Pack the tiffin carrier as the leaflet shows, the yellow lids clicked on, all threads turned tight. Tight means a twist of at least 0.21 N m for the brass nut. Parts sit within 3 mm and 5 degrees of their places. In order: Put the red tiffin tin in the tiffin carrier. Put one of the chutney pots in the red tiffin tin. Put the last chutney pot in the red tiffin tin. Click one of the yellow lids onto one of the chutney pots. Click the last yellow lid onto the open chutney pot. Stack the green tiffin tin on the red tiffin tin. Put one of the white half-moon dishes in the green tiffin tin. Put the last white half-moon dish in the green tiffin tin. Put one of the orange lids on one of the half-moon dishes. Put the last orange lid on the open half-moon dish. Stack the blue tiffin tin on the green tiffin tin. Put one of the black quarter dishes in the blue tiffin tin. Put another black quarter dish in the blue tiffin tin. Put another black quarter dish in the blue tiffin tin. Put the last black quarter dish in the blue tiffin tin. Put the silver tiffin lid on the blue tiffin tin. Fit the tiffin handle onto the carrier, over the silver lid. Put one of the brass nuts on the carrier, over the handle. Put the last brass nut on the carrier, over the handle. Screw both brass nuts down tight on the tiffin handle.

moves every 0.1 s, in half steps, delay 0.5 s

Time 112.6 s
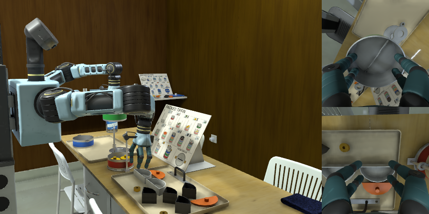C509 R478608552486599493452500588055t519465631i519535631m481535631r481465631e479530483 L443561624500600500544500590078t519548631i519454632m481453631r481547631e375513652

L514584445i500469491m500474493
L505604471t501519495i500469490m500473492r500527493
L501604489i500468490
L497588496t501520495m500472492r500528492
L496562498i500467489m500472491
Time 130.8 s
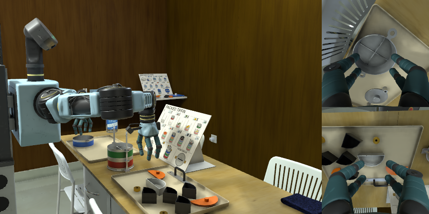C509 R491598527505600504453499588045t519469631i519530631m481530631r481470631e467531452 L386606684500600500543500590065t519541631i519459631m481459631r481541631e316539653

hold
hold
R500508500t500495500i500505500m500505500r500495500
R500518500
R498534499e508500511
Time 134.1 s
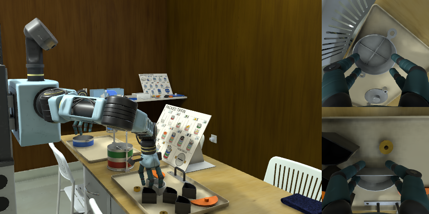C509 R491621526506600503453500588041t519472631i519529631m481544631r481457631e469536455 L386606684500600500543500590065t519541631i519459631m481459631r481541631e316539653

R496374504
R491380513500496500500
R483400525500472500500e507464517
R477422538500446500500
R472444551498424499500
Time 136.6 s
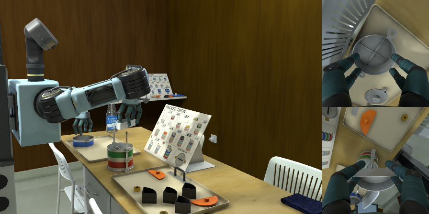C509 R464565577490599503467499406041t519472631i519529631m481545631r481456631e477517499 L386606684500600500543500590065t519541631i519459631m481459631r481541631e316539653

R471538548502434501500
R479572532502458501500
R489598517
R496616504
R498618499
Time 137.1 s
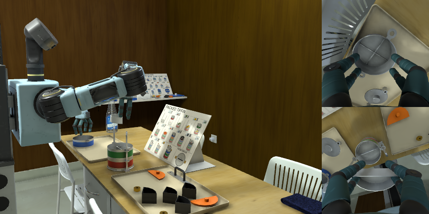C509 R457562590489599496528499404041t519472631i519529631m481545631r481456631e472518518 L386606684500600500543500590065t519541631i519459631m481459631r481541631e316539653

R499604497
R499582497
R500550496
R500524496
hold
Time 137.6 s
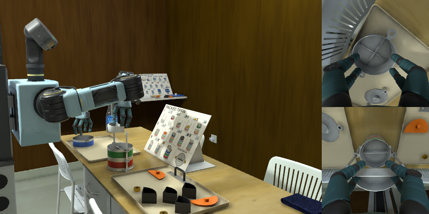C509 R454579596490599494550500413041t519472631i519528631m481545631r481456631e472527524 L386606684500600500543500590065t519541631i519459631m481459631r481541631e316539653

R499500497
hold
hold
hold
R499504497502500496500m500501500r500498500
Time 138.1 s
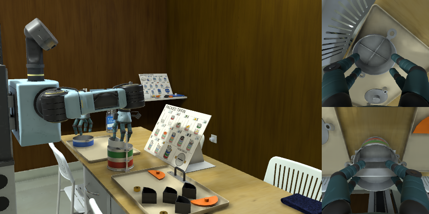C509 R454593596490599494550500413041t519472631i519528631m481545631r481456631e473532524 L386606684500600500543500590065t519541631i519459631m481459631r481541631e316539653

R499510497503500495500m500502500r500496500e499498502
R499522497m500503500r500495500e499500502
R499532497m500505500r500494500
R497544496m500507500r500493500
R497546496m500508500
R497540496
R497532496
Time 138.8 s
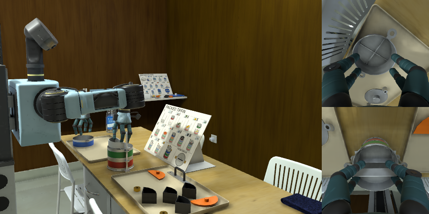C509 R454594596492600495550500413041t519472631i519528631m481544631r481455631e473532524 L386606684500600500543500590065t519541631i519459631m481459631r481541631e316539653

R499524497
R499520497
R499514497
hold
hold
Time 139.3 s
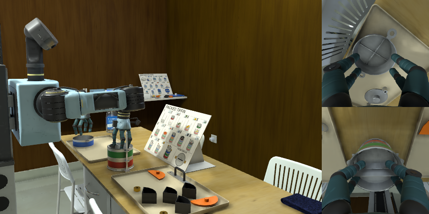C509 R454603596492600495550500413041t519472631i519528631m481544632r481456632e473535524 L386606684500600500543500590065t519541631i519459631m481459631r481541631e316539653

hold
Rt500506500i500494500m500484499r500516499
Rm500481499r500519499
hold
hold
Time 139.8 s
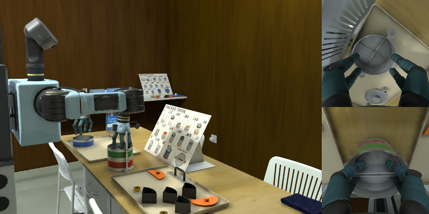C509 R453606596492600495550500413041t519472631i519528631m481544632r481456632e472537524 L385606684500600500543500590065t519541631i519459631m481459631r481541631e316539653

hold
Rr500501500
hold
hold
hold
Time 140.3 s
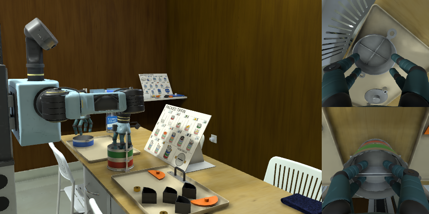C509 R453606596492600495550500413029t519478631i519523631m481526631r481474631e472537524 L386606684500600500543500590065t519541631i519459631m481459631r481541631e316539653

R499478497t500503499i500496499m500496499r500504499
R499452497t500512496i500482494m500482495r500518495
R499418497t500504499i500494499m500494499r500506499
R500392496t500497501i500504501m500501501r500499501
R505374489t500493502
R514370480500498500500
R535380462501494498500
R554400442502488496500
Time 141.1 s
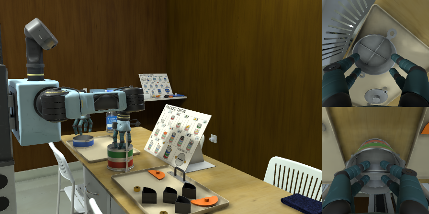C509 R454598596492600495550500413013t519484629i519513629m481516629r481484629e473534524 L386606684500600500543500590065t519541631i519459631m481459631r481541631e316539653

R572434422503482495500
R586468409504478493500
R592498401504476493500
R596516398504476493500
R594526397503478495500
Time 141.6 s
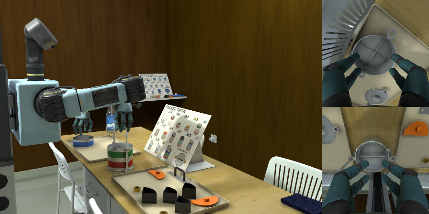C509 R458575591493600496552500415027t519479631i519521631m481521631r481478631e474523517 L385606684500600500543500590065t519541631i519459631m481459631r481541631e316539653

R593530399504478493500e504516397
R593530399505478494500
R593530399505478494500
R593530399505478494500
R593530399504478493500
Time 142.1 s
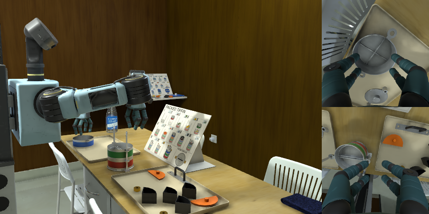C509 R477573572498600499565501424027t519479631i519521631m481521631r481478631e479525496 L386606684500600500543500590065t519541631i519459631m481459631r481541631e316539653

R595530400505478494500
R595530400505478494500
R593530399505478494500
R593530399505478494500
R592530401504478496500
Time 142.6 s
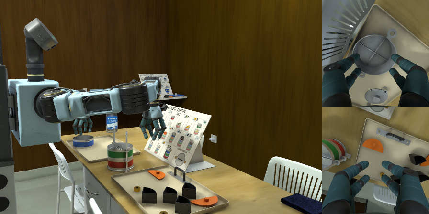C509 R499580550502600504577501437027t519479631i519521631m481521631r481478631e477529476 L386606684500600500543500590065t519541631i519459631m481459631r481541631e316539653

R592528401504478496500
R593528399505478494500e485506472
R593530399507478495500
R592532401507478495500
R590540404507478495500
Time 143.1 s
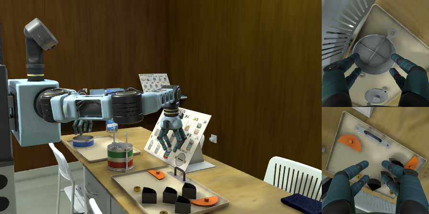C509 R518587530504600509586501450027t519479631i519521631m481521631r481478631e473534462 L386606684500600500543500590065t519541631i519459631m481459631r481541631e316539653

R579556419506480496500
R562574435504486496500
R538576459502492496500
R520568479
R506544492
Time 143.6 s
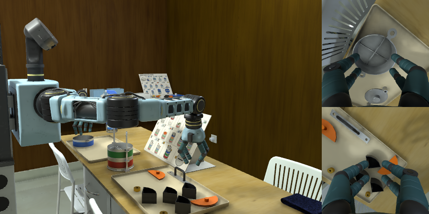C509 R538594510505599515593501464027t519479631i519521631m481522631r481478631e471536459 L386606684500600500543500590065t519541631i519459631m481459631r481541631e316539653

hold
hold
hold
hold
hold
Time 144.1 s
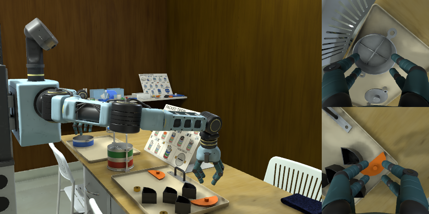C509 R545607503505598517595500469027t519479631i519521631m481522631r481478631e473541462 L386606684500600500543500590065t519541631i519459631m481459631r481541631e316539653

hold
R496498503
hold
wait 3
R499512502
R498526504
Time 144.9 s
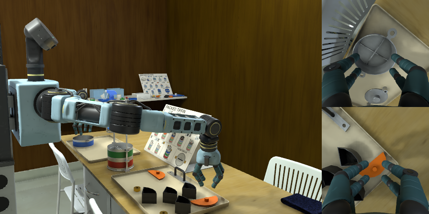C509 R544608503506598516595500469027t519479631i519521631m481522631r481478631e473541462 L386606684500600500543500590065t519541631i519459631m481459631r481541631e316539653

R498548504
R497560501
R497558501
R496548500
R498528499
hold
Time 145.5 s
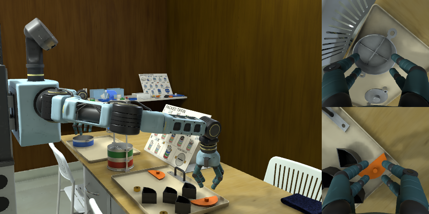C509 R544613504505598516595500469027t519479631i519521631m481522631r481478631e473542463 L386606684500600500543500590065t519541631i519459631m481459631r481541631e316539653

R498504499
hold
hold
hold
R498498499m500490500r500510500
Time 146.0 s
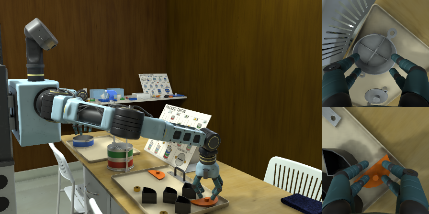C509 R544620504505598516595500469027t519479631i519521631m481522631r481478631e474545465 L386606684500600500543500590065t519541631i519459631m481459631r481541631e316539653

hold
Rm500489499r500511499
Rm500489498r500511498
Rm500487497r500513497
hold
hold
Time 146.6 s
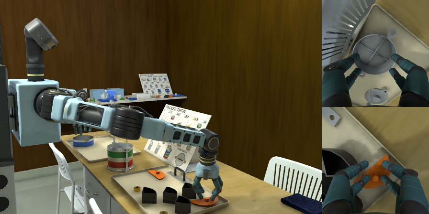C509 R544621504506598516595500469027t519479631i519521631m481515631r481484631e474545465 L386606684500600500543500590065t519541631i519459631m481459631r481541631e316539653

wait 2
R498478499m500488495
R498454499
R498420499
R495396502
R479390516500506500500
R461396534500516500500
R436414557500528500500e483468471 Le503500499
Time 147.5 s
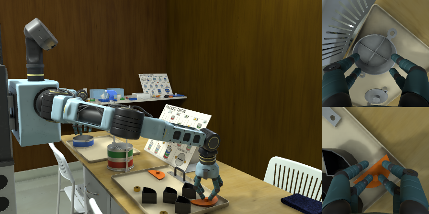C509 R544619504505599516595500469027t519479631i519521631m481513632r481487632e473544464 L386606684500600500543500590065t519541631i519459631m481459631r481541631e316539653

R415432576500536500500
R403448588502542501500
R395456593502544501500
R394458595502546501500
R394458595501546503500
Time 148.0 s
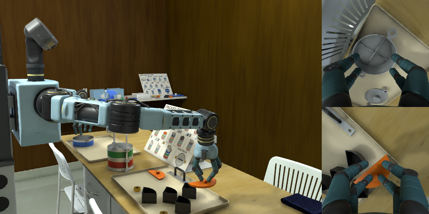C509 R541599507507598516593499464027t519479631i519521631m481513632r481487633e471538458 L386606684500600500543500590065t519541631i519459631m481459631r481541631e316539653

R396458596501546503500
R396458596501546503500e523478543
R394458595502546501500e525470553
R394458595502544501500e528468565
R394458595502544501500
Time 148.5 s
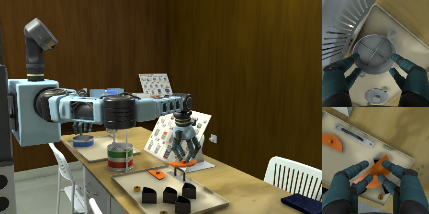C509 R519587527512598513576499435027t519479631i519521631m481513632r481487633e470535456 L386606684500600500543500590065t519541631i519459631m481459631r481541631e316539653

R395458593502544501500
R397458594502546501500
R397458594501546503500
R397456594501546503500
R396456591502544501500
